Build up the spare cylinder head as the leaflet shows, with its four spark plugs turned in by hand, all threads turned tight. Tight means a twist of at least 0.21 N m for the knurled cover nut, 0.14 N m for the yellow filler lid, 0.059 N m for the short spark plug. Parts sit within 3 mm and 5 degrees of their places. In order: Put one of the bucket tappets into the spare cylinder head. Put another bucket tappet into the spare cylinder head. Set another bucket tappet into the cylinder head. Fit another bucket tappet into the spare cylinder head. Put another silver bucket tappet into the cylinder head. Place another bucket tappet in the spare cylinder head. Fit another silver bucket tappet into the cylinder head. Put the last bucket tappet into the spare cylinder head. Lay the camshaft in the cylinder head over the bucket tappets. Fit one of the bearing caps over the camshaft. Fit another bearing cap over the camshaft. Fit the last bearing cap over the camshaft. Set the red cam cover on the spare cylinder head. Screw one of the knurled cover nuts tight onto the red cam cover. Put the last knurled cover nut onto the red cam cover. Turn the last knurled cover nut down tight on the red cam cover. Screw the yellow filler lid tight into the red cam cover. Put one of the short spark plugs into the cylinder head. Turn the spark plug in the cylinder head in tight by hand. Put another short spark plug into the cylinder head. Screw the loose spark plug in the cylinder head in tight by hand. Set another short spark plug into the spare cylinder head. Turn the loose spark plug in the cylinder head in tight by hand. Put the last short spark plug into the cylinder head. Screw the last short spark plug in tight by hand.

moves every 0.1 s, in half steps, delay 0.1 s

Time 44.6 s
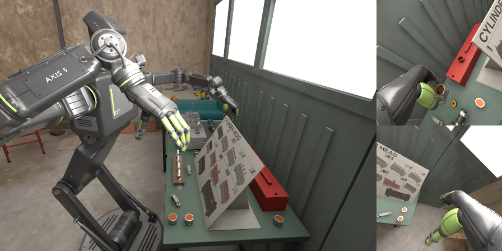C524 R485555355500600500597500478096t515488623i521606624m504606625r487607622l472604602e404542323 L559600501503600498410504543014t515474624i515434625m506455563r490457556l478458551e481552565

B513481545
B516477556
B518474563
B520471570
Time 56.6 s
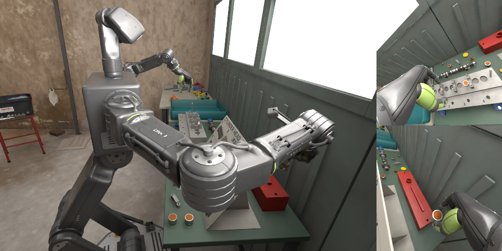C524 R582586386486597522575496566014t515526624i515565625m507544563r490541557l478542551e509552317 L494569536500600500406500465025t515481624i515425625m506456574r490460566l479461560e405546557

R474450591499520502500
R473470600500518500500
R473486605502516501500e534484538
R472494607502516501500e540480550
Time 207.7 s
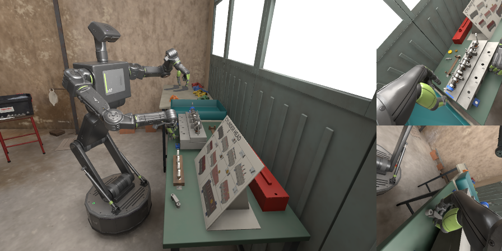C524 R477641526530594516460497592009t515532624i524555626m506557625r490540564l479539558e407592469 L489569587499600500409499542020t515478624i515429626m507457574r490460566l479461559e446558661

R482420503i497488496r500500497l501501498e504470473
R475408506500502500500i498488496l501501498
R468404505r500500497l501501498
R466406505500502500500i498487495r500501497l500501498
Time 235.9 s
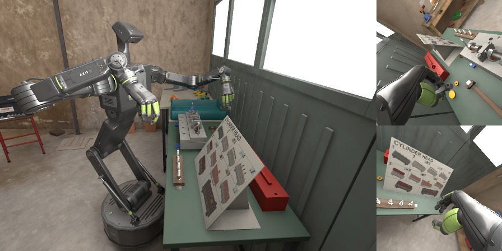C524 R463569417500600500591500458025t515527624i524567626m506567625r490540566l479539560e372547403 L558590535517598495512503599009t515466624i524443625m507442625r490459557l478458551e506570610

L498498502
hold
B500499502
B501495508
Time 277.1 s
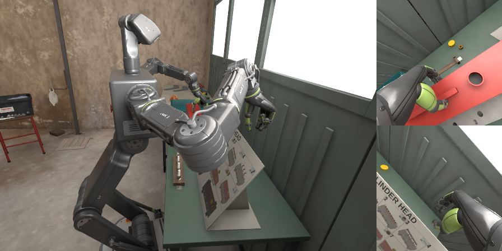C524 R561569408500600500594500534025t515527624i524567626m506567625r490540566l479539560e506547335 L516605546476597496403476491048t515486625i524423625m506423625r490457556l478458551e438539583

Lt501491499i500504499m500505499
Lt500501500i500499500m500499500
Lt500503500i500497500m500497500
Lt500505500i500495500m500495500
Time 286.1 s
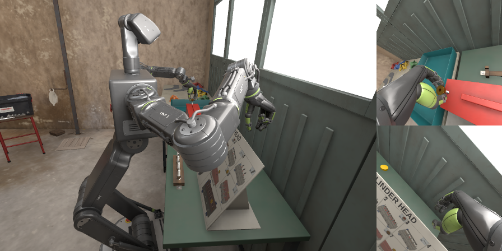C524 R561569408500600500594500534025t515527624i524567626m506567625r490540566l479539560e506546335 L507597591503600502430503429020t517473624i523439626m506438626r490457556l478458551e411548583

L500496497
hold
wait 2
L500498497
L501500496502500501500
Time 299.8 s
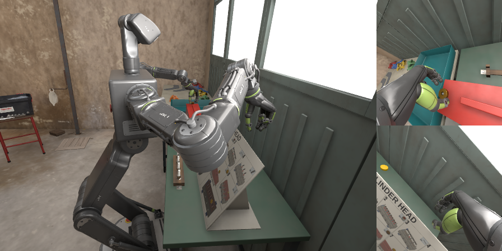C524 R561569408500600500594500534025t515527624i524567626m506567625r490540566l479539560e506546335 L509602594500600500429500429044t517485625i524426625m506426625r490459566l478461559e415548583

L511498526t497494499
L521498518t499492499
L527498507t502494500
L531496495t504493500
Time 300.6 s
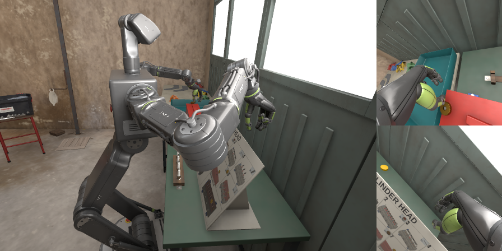C524 R561569409500600500594500534025t515527624i524567626m506567625r490540566l479539560e506546335 L516602597500600500429500429033t514474623i524426625m506426625r490459566l478461559e421546584

L473500460t504507501
L451500482t500505501
L450500498t497503500
L470500500
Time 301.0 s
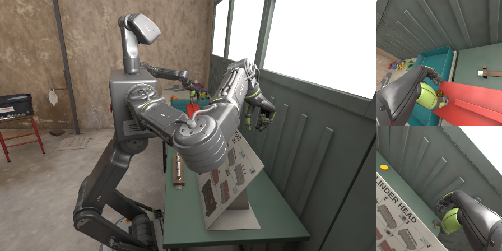C524 R561569408500600500594500534025t515527624i524567626m506567625r490540566l479539560e506547335 L509603590500600501430501429039t518480625i524426625m506426625r490459566l478461559e417547584

hold
hold
hold
hold
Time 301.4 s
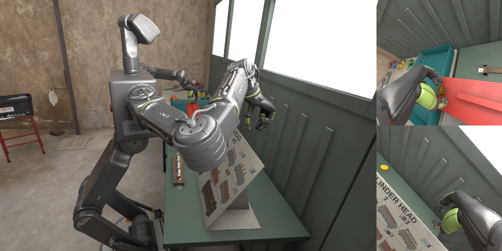C524 R561569408500600500594500534025t515527624i524567626m506567625r490540566l479539560e506546335 L507603591500600501429500429040t515481624i524426625m506426625r490459566l478461559e413549583

Lt500495500i500504500m500505500
L497496500
L497496500i500504500m500505500
L497498500t500496500i500504500m500505500
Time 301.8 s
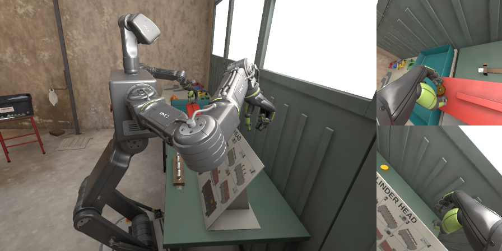C524 R561568408500600500594500534025t515527624i524567626m506567625r490540566l479539560e506547335 L507603591500600500429500429032t515477624i524429625m506430625r490459566l478461559e413549583

Lt500497500i500504500m500505500
Lt500497500i500504500m500505500
Lt500496500i500504500m500505500
Li500504500m500505500
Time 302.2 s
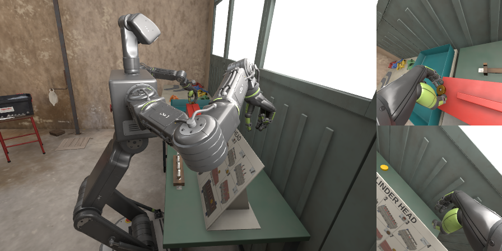C524 R561569408500600500594500534025t515527624i524567626m506567625r490540566l479539560e506546335 L507603591500600500429500429024t515474624i524434625m506435626r490459566l478461559e413549583

Lt499501500i500504500m500500499
Li500504500m500500499
Lt500498500i500499500m500503499
Lt501486497i499505499m499508498r500500499l501500499
Lt502476493i498509497m499513496r500500497l501500497
Lt502476492i498511496m499513495
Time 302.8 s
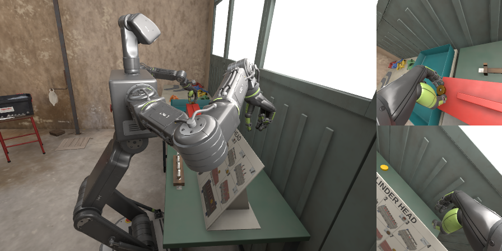C524 R561569408500600500594500534025t515527624i524567626m506567625r490540566l479539560e506546335 L507603591500600500429500429023t515474625i524436625m507436626r490459566l478461559e413549583

Li498511496m500514494r500500497
Lr500500497l500500498
Ll500500498
Lt501478492r500500497l501499498
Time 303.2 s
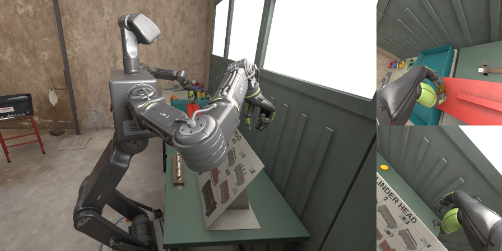C524 R561569408500600500594500534025t515527624i524567626m506567625r490540566l479539560e506546335 L507603591500600501429500429019t516471624i523438625m507437626r490460562l479461556e413549583

Lr500500497l501499498
hold
L498496499500502500500t500478493r500499497l500500498
L498496499500518500500
L498496499500536500500
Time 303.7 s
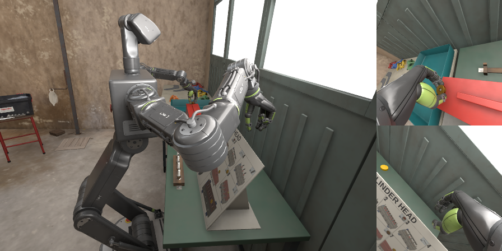C524 R561569408500600500594500534025t515527624i524567626m506567625r490540566l479539560e506546335 L507603591500600501428500431019t516472624i523438625m507437626r491459558l479460553e413549583

L498496499500544500500i499510497r499499499l500499499
L498496499500546500500t500476492i499511497m499514494
L498496499500546500500t499477492i499510497m499513494r499499499
L498498499500546500500r500499499l500499499
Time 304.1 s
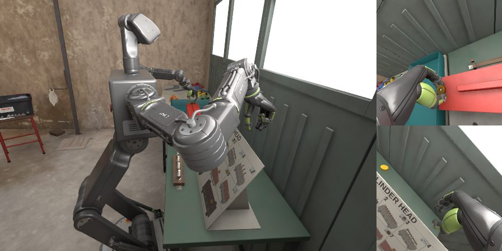C524 R561568408500600500594500534025t515527624i524567626m506567625r490540566l479539560e506547335 L507603591500600500409500458019t516472624i524438625m507438626r490458557l479459551e409550582

L498498499501546498500
L497496500501546498500
L497498500502546501500t500475492m499514494r500499500
L498498499502548501500
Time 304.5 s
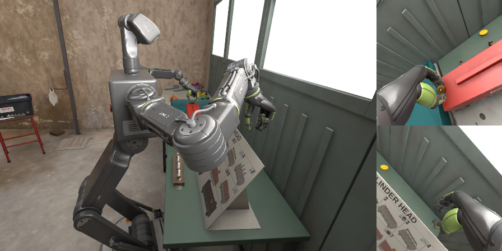C524 R561569408500600500594500534025t515527624i524567626m506567625r490540566l479539560e506547335 L507603591500600500400500491019t516472624i524438625m507438626r490458556l478458551e408551582

L498498499500548500500t500472490i498511496m499515493
L500498500500546500500t500469488i498513495m499517492
L500498500502546501500t501468487i498514495m498518491e526486505
L500498500502548501500i498513495
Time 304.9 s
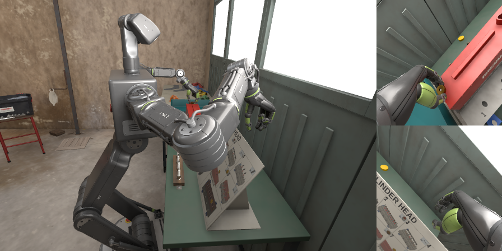C524 R561568408500600500594500534025t515527624i524567626m506567625r490540566l479539560e506546335 L507603591500600500403500525018t516472624i524439625m507438625r490457556l478458551e411550583

L500498500500548500500
L500498500500546500500
L500498500503546500500e539488501
L501498498503548500500t497468487m502516492
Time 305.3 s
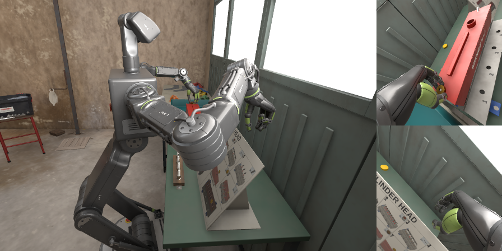C524 R561569408500600500594500534025t515527624i524567626m506567625r490540566l479539560e506546335 L507603591500600500415500553017t518471624i524438625m504439625r490457556l478458551e418548584

L501498498502548501500
L500498497499546502500
L496498495499536502500t495468487i497516494m499514493
L495498494502526501500
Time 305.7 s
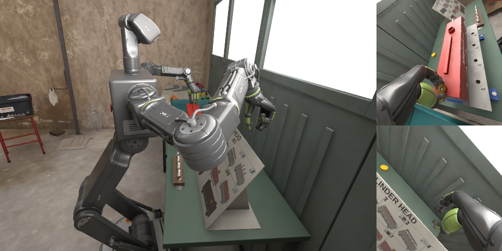C524 R561568409500600500594500534025t515527624i524567626m506567625r490540566l479539560e506546335 L508603591501600500438501578017t517471624i524437625m507441624r490457556l478458551e427546584

L493498492502520501500m498511494
L495498494502518501500
L495498494502518501500
L498498493500518503500
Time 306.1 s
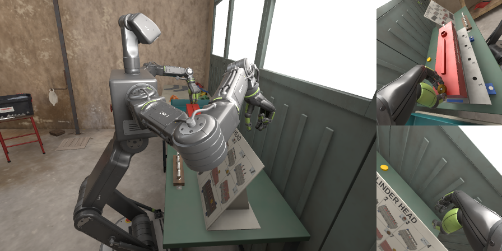C524 R561568408500600500594500534025t515527624i524567626m506567625r490540566l479539560e506546335 L508603591501600500452500588017t517471624i524436625m505442624r490457556l478458551e431546584

L498498493500518503500
L498496493502516501500
L498498493500516500500t495469487i497517494
L495498494500518500500
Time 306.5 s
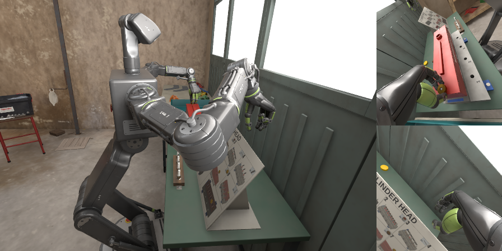C524 R561568409500600500594500534025t515527624i524567626m506567625r490540566l479539560e506546335 L508603591501600500462500592016t519471624i524436625m505443624r490457556l478458551e435546584

L496498492502518501500t493469487m501510495
L500496497500498500500
Lt491469487
hold
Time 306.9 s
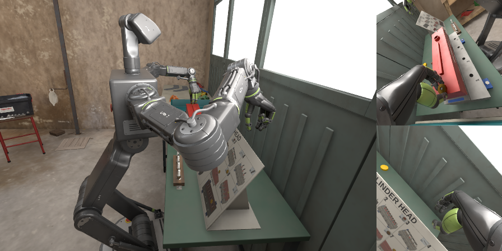C524 R561569409500600500594500534025t515527624i524567626m506567625r490540566l479539560e506546335 L508603592501600500464501593016t519471624i524436626m506443624r490457556l478458551e436546584

hold
hold
Lt497477492i498514495m500507496
Lt497492498i499505499m500503499
Lt500501500i500499500m500499500
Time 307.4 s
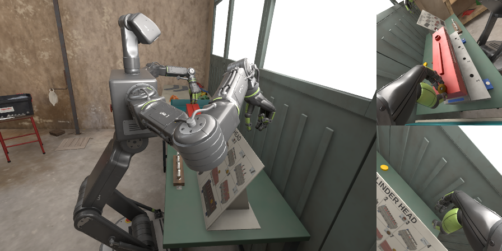C524 R561568408500600500594500534025t515527624i524567626m506567625r490540566l479539560e506546335 L508603591501600500464501593017t520471624i525436626m505443624r490457556l478458551e436546584

Lt499503500i499497500m500497500
Lt499504500i500495500m500494500
L497498498t497508499i500490499m500485500r500502503l500502504
Lt495508500i500494500m501484501r500503504l500501503
Lt496504500m501490501r500502507l501502506
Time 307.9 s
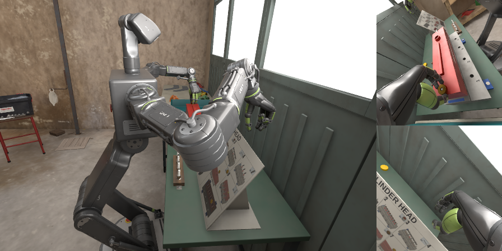C524 R561569408500600500594500534025t515527624i524567626m506567625r490540566l479539560e506546335 L508602591501600500465501594028t519476624i524430626m505436624r490457557l478459551e436546584

Lt498500500i499501500m501498500l500501503
Lt499498500m500502500r500500504l500500503
L498494499t500498500r500500502l500500502
L497472498r500500502
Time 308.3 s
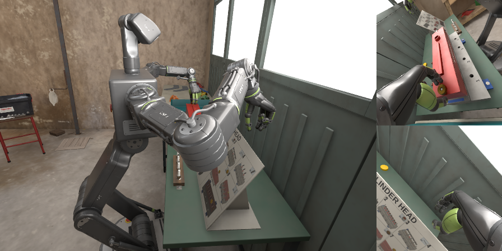C524 R561569408500600500594500534025t515527624i524567626m506567625r490540566l479539560e506546335 L508603591501600500465501594038t515480624i524428625m506427625r490459563l478460556e436546584

L497446498r500500502
L498436499l500500501
L498438499
L500462497
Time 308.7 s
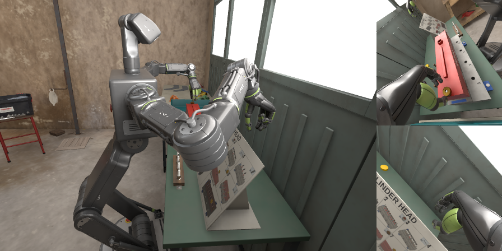C524 R561568408500600500594500534025t515527624i524567626m506567625r490540566l479539560e506546335 L508594591501600500465501594036t515479624i523428625m506428625r490460566l478460558e436544584

Ll501500501
hold
hold
hold
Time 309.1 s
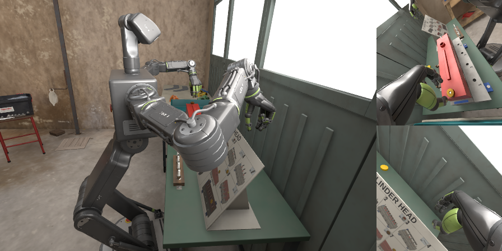C524 R561569408500600500594500534025t515527624i524567626m506567625r490540566l479539560e506546335 L508589591501600500465500594036t515479624i523428625m506428625r490460566l479460559e436543583

Lt500503501i500495502m500504498l500501500
Lt499513502i497484503m499517487
Lt500524501i495475501m499528467
Lt500526498i493475497m500523458
Lt500521497i494482496m501512464
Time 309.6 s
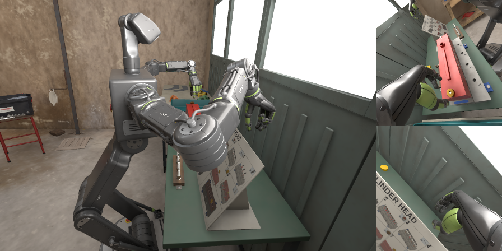C524 R561569408500600500594500534025t515527624i524567626m506567625r490540566l479539560e506546335 L508589591501600500465500594047t515491626i521412628m505445611r490460566l479461559e436543583

Lt500512497
Lm501500492
hold
hold
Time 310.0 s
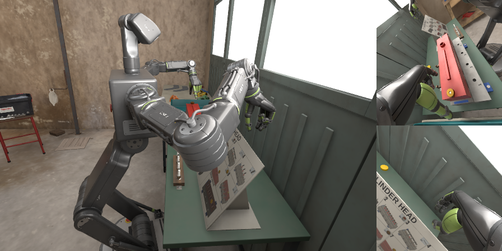C524 R561569408500600500594500534025t515527624i524567626m506567625r490540566l479539560e506546335 L508589591501600500465500594071t515511623i515395624m506457576r490460566l479461559e436543583

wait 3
B500499497
B498494488
B495487474
B492479459
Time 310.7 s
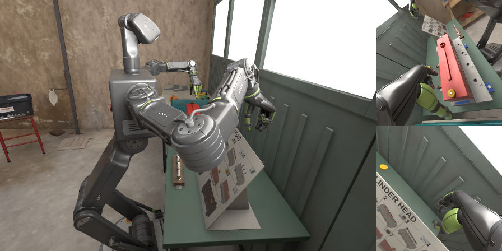C524 R560568406500600500595500532025t515527624i524567626m506567625r490540566l479539560e505546333 L510589590501600500466501594072t515512623i515394624m506456574r490460566l479461559e438543583

B490473447
B489469438
B487466432
B486464428
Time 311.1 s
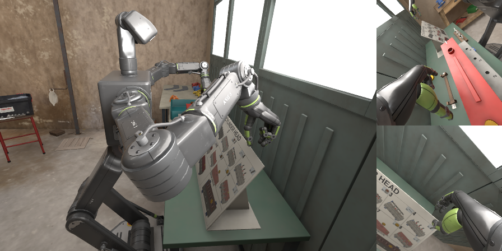C524 R552569375500600500598500518025t515527624i524567626m506567625r490540566l479539560e485547312 L530589564501600500481500598072t515512623i515394624m506456574r490460566l479461559e457543569

B486464427
L496496500 B487467431
B488469437
B489473445
